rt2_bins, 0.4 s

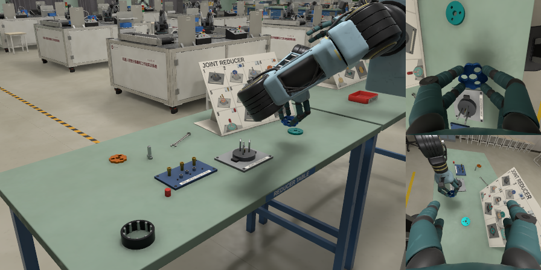R 418 -216 346, 30 76 -57, 95 -22 21, 112, tips 19 -66 131, 19 66 131, -19 66 131, -19 -66 131. L 381 19 121, 21 -15 -96, -97 6 -23, 30, tips 19 22 130, 19 -24 131, -19 -23 131, -19 21 130. Base. Camera -259 1044 525, 67 -64 -37, -69 -72 -1

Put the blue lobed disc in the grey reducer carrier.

0 128 128 128 128 128 128 0 128 128 128 128 128 128 128 128 128 128 128 128 157 210 126 154 161 137 221 128 128 128 128 128 128 128 128 128 128 128 128 128 128 128
